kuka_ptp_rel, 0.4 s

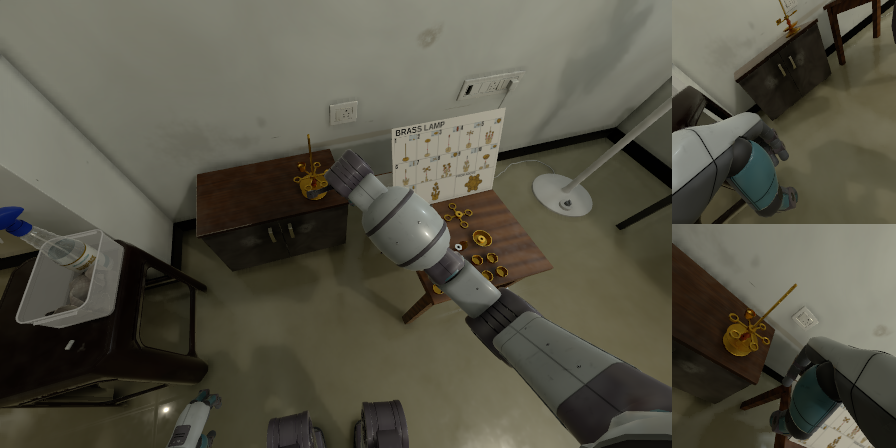R joints 59 20 -37 106 -4 -88 33, 746 -120 583, 2 -25 -97, 100 -2 3, 28, tips 22 25 153, 22 91 155, 8 55 93. L joints -22 15 9 116 21 -23 -4, 200 339 336, -1 0 -100, -100 0 1, 45, tips 21 -25 153, 30 -91 154, 6 -91 154. Torso joints 280. Base. Head -7 58. Camera 246 -8 1214, 52 -6 -85, -12 -99 0

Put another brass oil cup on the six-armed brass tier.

R: PTP_REL {A1 -6.17, A2 5.79, A3 5.47, A4 7.05, A5 -0.43, A6 -4.11, A7 4.56}
R: GRIP(28.0)
L: PTP_REL {A1 -0.02, A2 -0.01, A3 0.02, A4 0.06, A5 -0.01, A6 -0.03, A7 0.00}
L: GRIP(45.6)
